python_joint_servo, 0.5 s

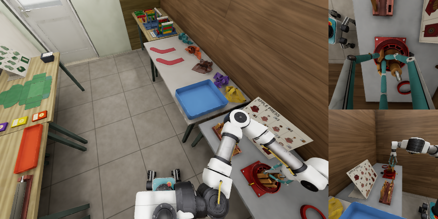R joints 106 24 82 121 81 88 132, 138 -677 188, 0 0 -100, -15 -99 0, 17, tips 0 -19 199, 9 8 198, -10 8 197. Torso joints 292. Base. Camera 116 -13 1047, 52 -1 -85, -3 -100 -1
arm.servo_j([1.843, 0.427, 1.435, 2.115, 1.406, 1.527, 2.310])
arm.gripper.move(0.017)
arm.move_thumb(0.000, -0.019, 0.199)
arm.move_index(0.009, 0.008, 0.198)
arm.move_middle(-0.010, 0.008, 0.197)
torso.move(0.292)
base.move(0.000, 0.000, 0.000)

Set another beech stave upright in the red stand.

arm.servo_j([1.818, 0.219, 1.462, 2.077, 1.404, 1.552, 2.339])
arm.gripper.move(0.027)
arm.move_thumb(0.000, -0.020, 0.199)
arm.move_index(0.018, 0.010, 0.200)
arm.move_middle(-0.017, 0.010, 0.200)
